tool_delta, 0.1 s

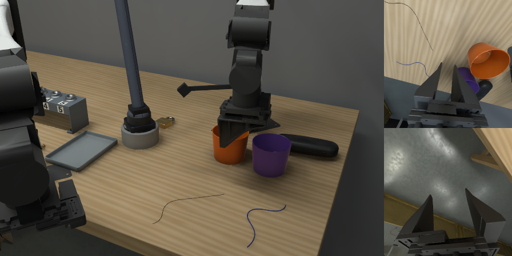R -231 414 466, 3 100 0, 91 -3 42, 75. L 73 428 767, 2 100 -6, 31 5 95, 27. Camera 1333, 0 46 89, 100 0 0

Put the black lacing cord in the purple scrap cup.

L497463524497503486500
